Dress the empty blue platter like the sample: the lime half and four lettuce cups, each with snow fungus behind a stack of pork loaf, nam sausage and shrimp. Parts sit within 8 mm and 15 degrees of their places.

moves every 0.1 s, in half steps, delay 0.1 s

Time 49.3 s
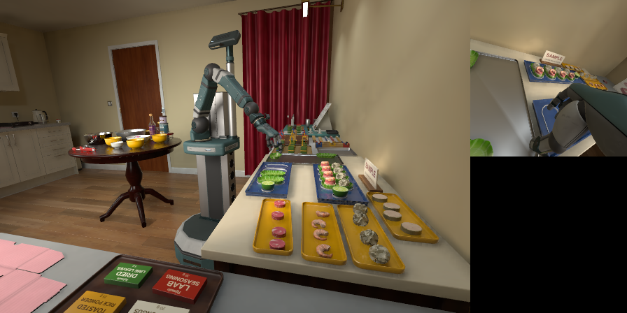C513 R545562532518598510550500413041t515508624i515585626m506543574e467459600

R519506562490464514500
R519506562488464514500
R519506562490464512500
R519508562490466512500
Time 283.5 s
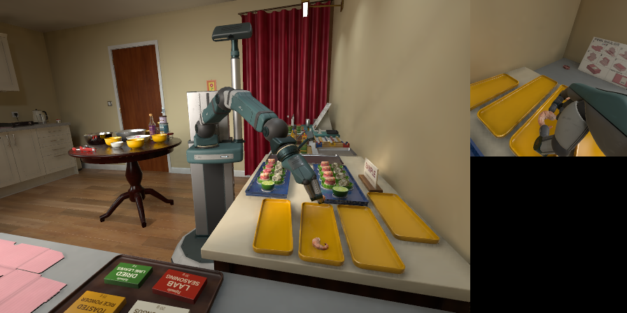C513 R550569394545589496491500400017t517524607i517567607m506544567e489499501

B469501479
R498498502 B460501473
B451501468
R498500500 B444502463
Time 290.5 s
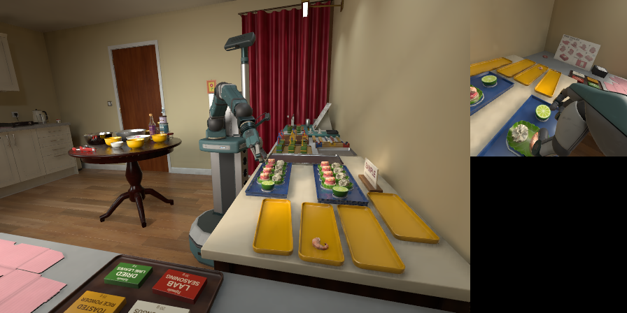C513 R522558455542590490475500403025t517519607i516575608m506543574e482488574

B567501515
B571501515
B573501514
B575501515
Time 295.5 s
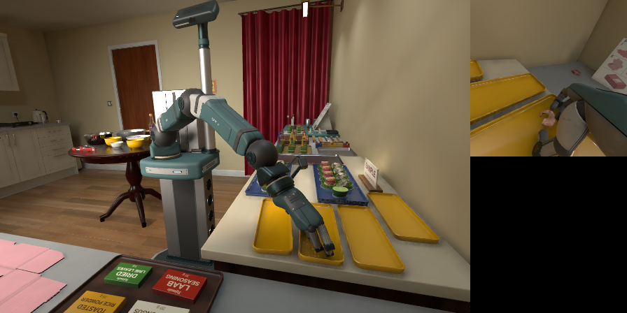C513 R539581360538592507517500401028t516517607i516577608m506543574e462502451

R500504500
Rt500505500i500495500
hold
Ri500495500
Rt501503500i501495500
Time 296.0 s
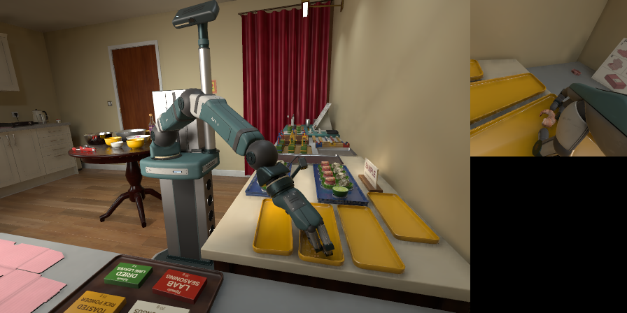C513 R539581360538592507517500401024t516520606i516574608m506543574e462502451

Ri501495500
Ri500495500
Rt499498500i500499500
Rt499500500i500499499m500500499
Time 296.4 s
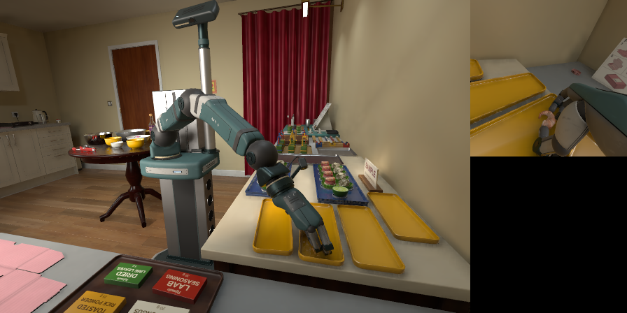C513 R539581361538592507517500401019t517522606i517568608m506543574e462502451

Rt499502499i500498498m500500497
hold
Rt500504499i501496499m500500497
Rt500503500m500500497
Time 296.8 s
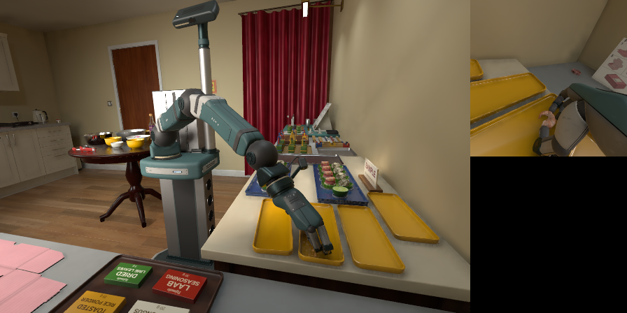C513 R539581361538592507517500401018t517522606i517568607m506543571e462502451

Rm500500497
R500498500m500500497
R500484502i500495499m500500497
R499466508i500496499m500500497
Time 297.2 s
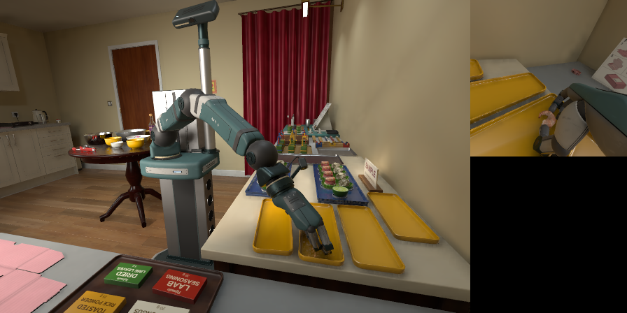C513 R539581361537592507517500401017t517524606i518568607m506544568e462501451

R500448530500498500500t499500499i500497499m500501498
R500440557500494500500m500501500
R501434577500492500500m500500502
R500430585500492500500
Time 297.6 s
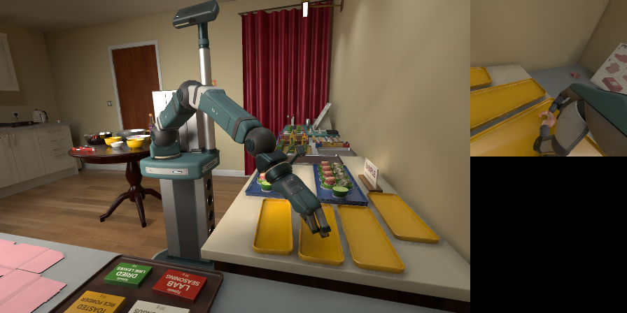C513 R539572366538592507519500402017t517523606i517568608m506544565e460493455

R500430585500492500500t500501500
R502436581500492502500t501502499i501496499
R502448566502492502500m500500499
R501460550t501503499i501495499m500501498
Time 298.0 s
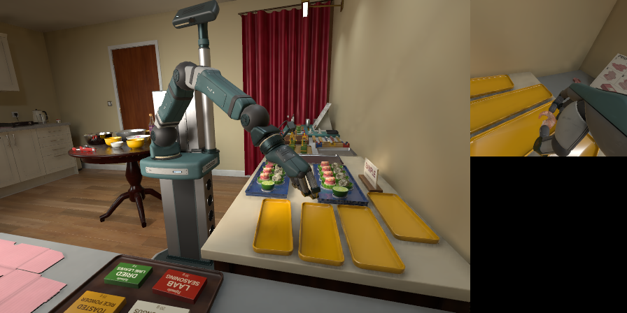C513 R539558383537592509524499403017t517523606i517567607m506544567e455477467

R502478530t499502500
R502492512500498500500t499501500i500497499
Rm500499501
Rm500499502
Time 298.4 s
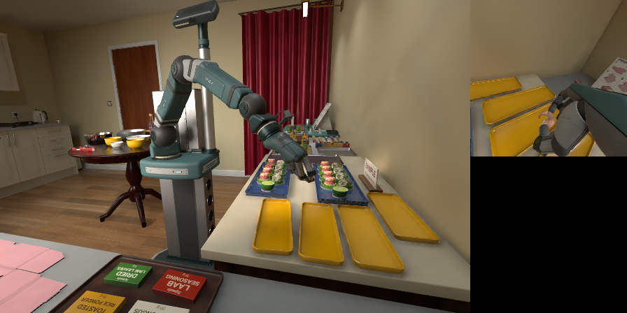C513 R539553390537592510527500404017t517524607i517567608m506545565e453472472

hold
B503500505
B508500514
B515500527
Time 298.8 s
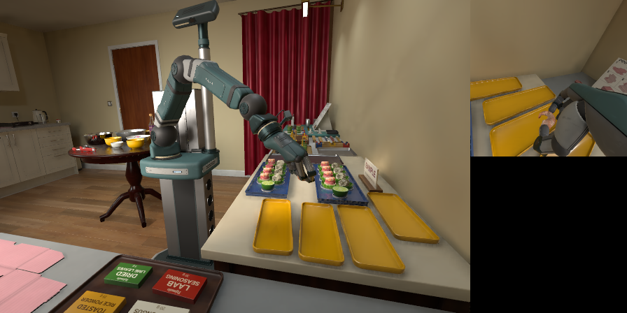C513 R539553390537592510527500404017t517524607i517568608m506544567e453472472

R502500500 B521501538
R502500502 B527501548
B532502556
R500500500 B536502564
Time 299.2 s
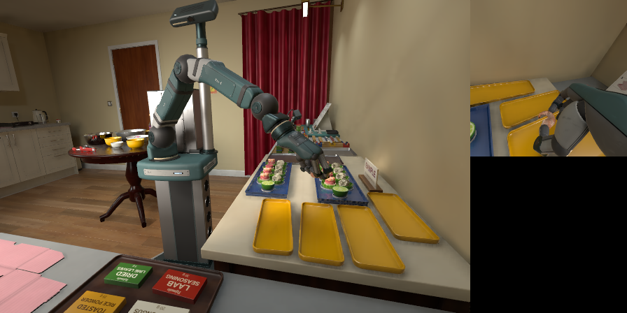C513 R551553395536592514537500407017t517524607i517568608m506544567e457472468

B540503572
R502500502 B543503576
B545503580
B547504582
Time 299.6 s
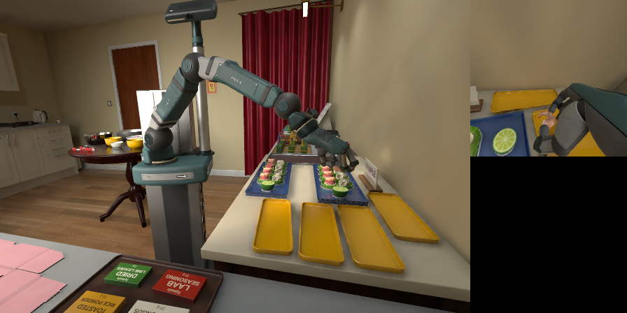C513 R571553409532592521554500416017t517524607i517568608m506544567e465472461

B547504585
B547504584
B545504580
B544503576
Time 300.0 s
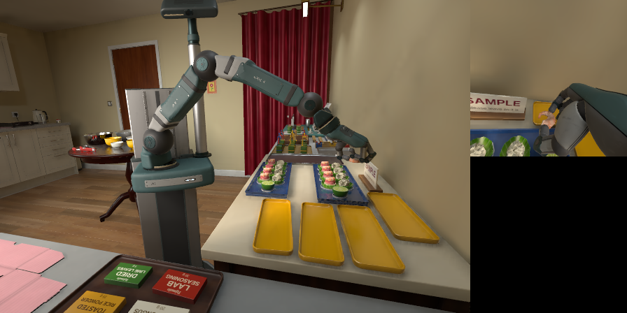C513 R592553429526592528573500431017t517524607i517568608m506544567e477472455

B541503571
B537503565
B532502559
B528502548
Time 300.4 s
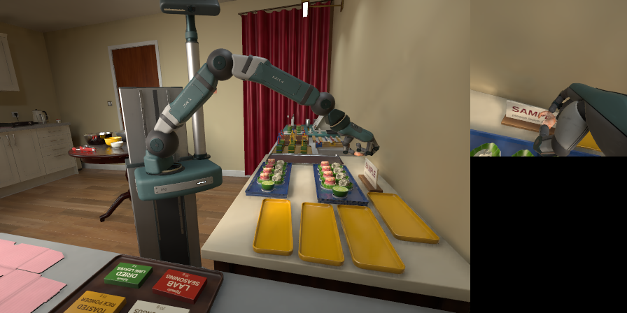C513 R606553451520592533586500448017t517524607i517568608m506544567e488472452

R498500498 B522501539
R500500498 B516501529
R500498498 B510501518
hold
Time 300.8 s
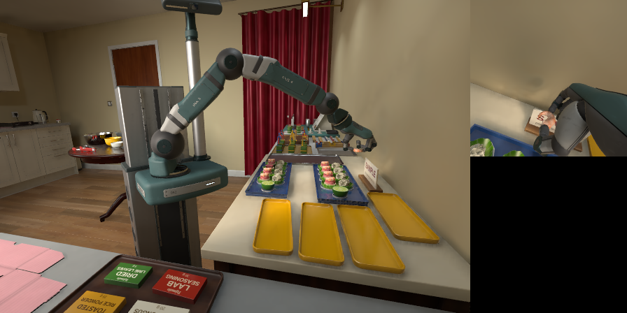C513 R612553464516592535591500459017t517524607i517568608m506544567e494472451

R499500496
hold
R498500500
hold
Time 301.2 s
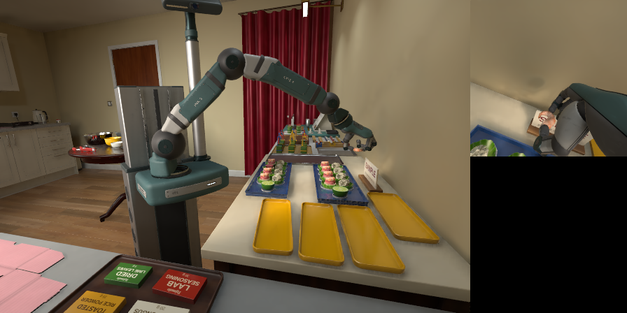C513 R613553465516592535591500459017t517524607i517568608m506544567e495472451

hold
hold
hold
R496500501
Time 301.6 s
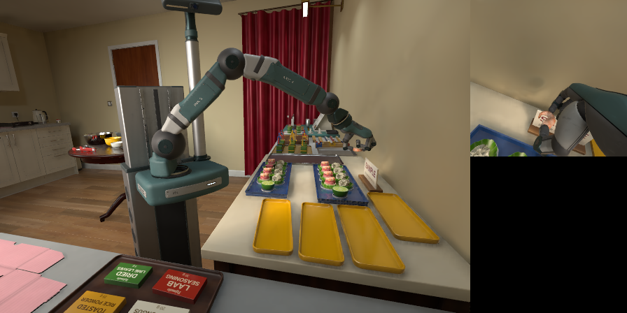C513 R612553465515592535592500460017t517524607i517568608m506544567e495472451

R479500509496494501500
R458498518494490503500
R434498530490484503500
R417498538487478506500
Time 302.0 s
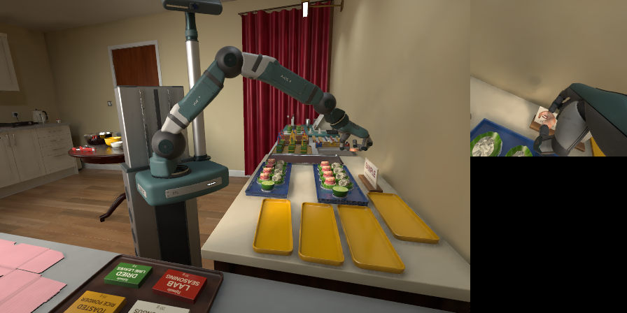C513 R608553467514593533593500463017t517524607i517568608m506544567e492470451

R405500542485474506500
R401502545484472504500
R400506547484470504500i501496498
R398508549484468504500t500502499i501495498
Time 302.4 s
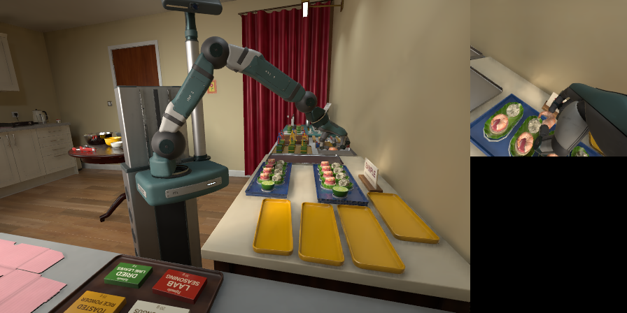C513 R590553474506596526598499479017t517524607i517568608m506544567e481462453

R398510547484466502500m500500499
R398514547484466502500m500501498
R402516549484466502500
R404520548484464500500t499502499m500501498
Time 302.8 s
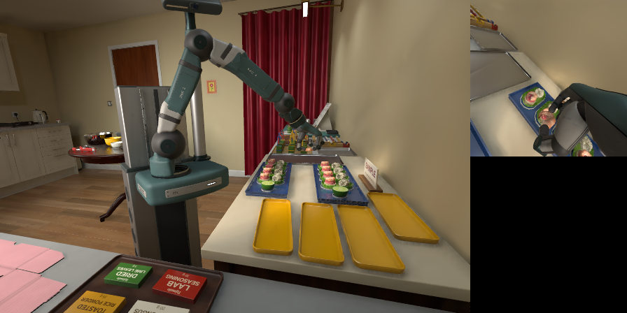C513 R569556483501599515600499502017t517524607i517567608m506544566e468456454

R406522546486464498500m500500498
R407524544486464498500
R413524543488466498500
R421526540488468498500
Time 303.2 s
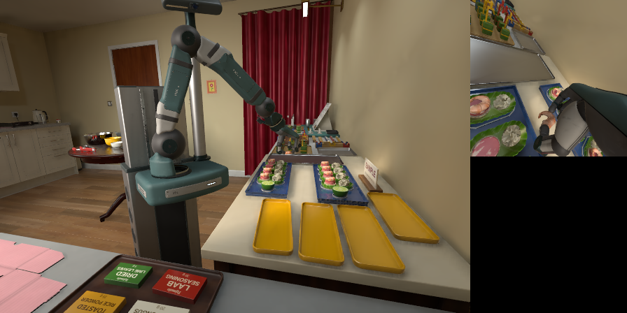C513 R550560490500600504596499527017t517524607i517567608m506545564e458453455

R430528534490472497500
R442530529492476499500
R461534522496482499500t500501499
R476538514498490498500t500500499i501496499m500500502
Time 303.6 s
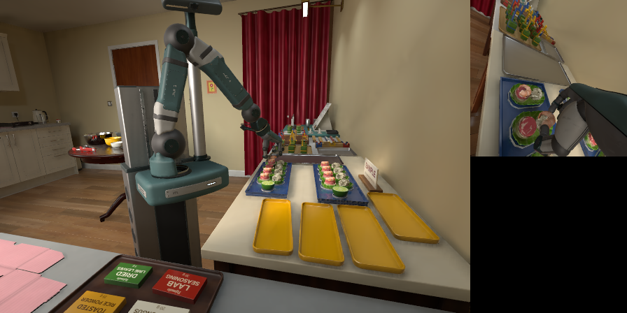C513 R536566496502600497589500546017t517524607i517567608m506545564e453452455

R491532505m500500503
R500524498i500497499
R501512496m500499502
hold
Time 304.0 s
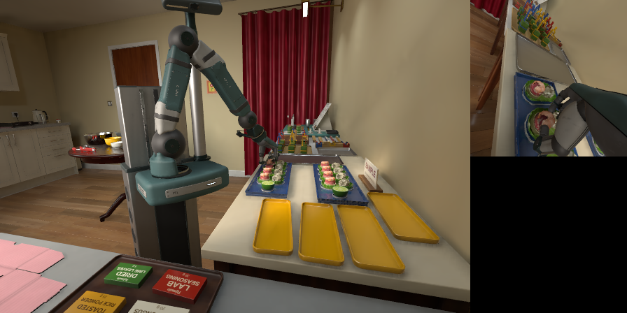C513 R533573497503600495587500550017t517524606i517567608m506544566e457453457

hold
hold
hold
hold
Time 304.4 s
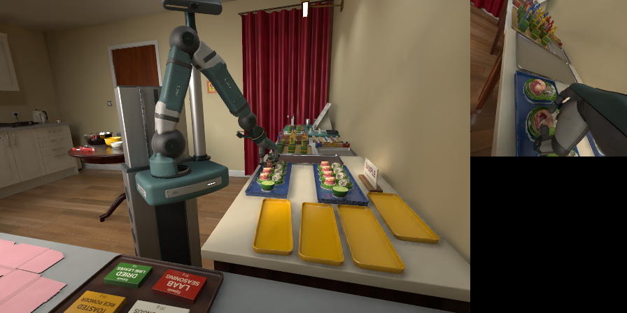C513 R533573497503600496587500550017t517524606i517567608m506544567e457453457

hold
Rm500500501
R500498500i500499500
Rt500499500i500501500m500500499
R500498500t500497500i500502500m500500499
R502494500t499495501i499504500
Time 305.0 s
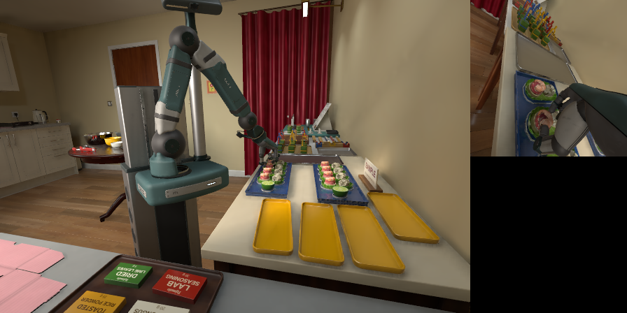C513 R533573497503600496587500550017t517523606i517568608m506544567e457453457

R500482500t499496500i499507500m500500502
R498466498m500500505
R487440492m500500506
R476418487
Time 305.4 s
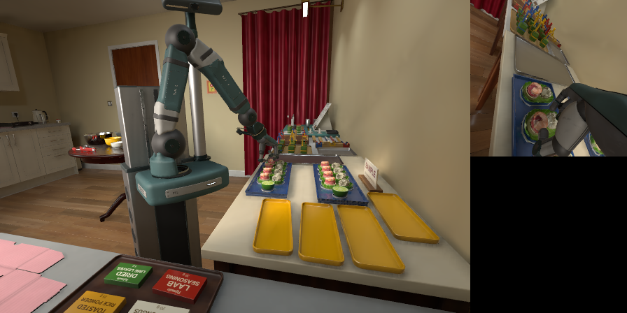C513 R533568497503600496587500550025t516519606i516574608m506543570e454452456

R467404483
R467402481500500502500m500500501
R471416484m500500501
R478436487
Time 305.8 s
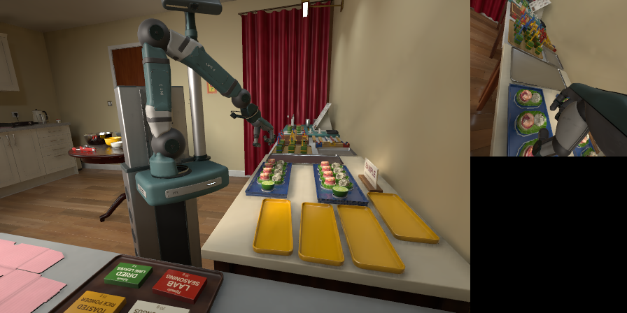C513 R527549494503600496587500550026t516519606i516575608m506543573e436450447

R487464494
R496486499500500500500
hold
hold
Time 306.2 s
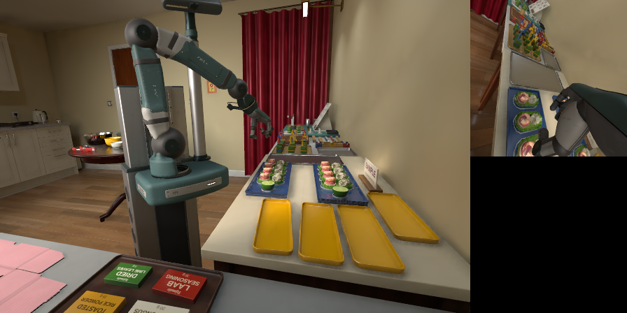C513 R524542493503600496587500550026t516519606i516575608m506543574e428451443

hold
hold
hold
hold
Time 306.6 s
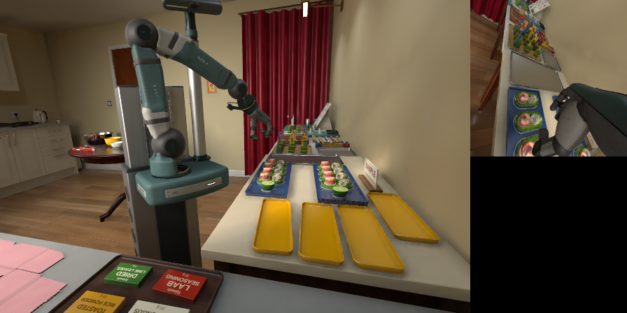C513 R524542493503600496587500550026t516519606i516575608m506543574e428451443

hold
hold
hold
hold
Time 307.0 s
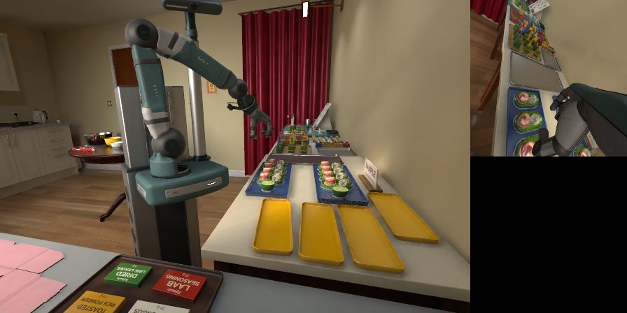C513 R524542493503600496587500550026t516519606i516575608m506543574e428451443

done
